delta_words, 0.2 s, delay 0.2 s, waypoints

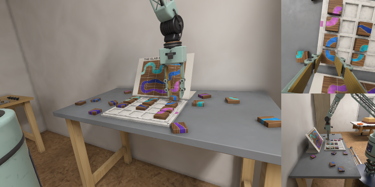R 165 215 752, 0 100 0, -86 0 50, 50. Base. Camera 1102, -3 25 97, 99 11 0

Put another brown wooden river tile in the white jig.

R down 6 tipaway 0 close 9 B500500500
